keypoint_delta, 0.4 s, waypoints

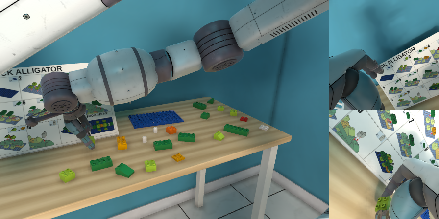R -249 412 747, 36 92 14, -35 -1 94, 13, tips 21 34 153, 23 80 154, 9 54 83. L -412 66 672, 0 100 0, 53 0 -85, 119, tips 21 14 152, 30 -130 154, 6 -130 154. Base. Camera 1199, 0 37 93, 100 -1 0

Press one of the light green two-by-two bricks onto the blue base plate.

R531487506429517484438517461t502517496i502484495m500501496 L500500500501500500501501500 B500500500
